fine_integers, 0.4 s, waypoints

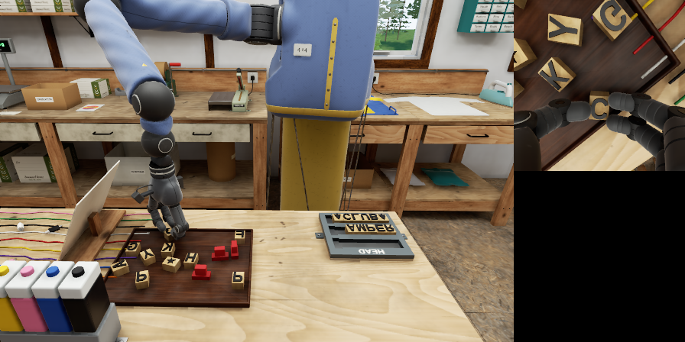R 744 -313 25, 0 -1 -100, -54 -84 1, 19, tips 0 -21 159, 15 20 160, -15 20 160. Base. Camera 1360 93 554, -87 -23 -44, -25 97 0
74391,-31258,2520,30072,-8819,-19,1858,0,-2127,15925,1517,1977,16046,-1517,1986,16017,0,0,0

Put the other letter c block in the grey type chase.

74391,-31258,2720,30072,-8819,-28,369,0,-1767,15735,1517,1671,15845,-1517,1652,15885,3,8,6
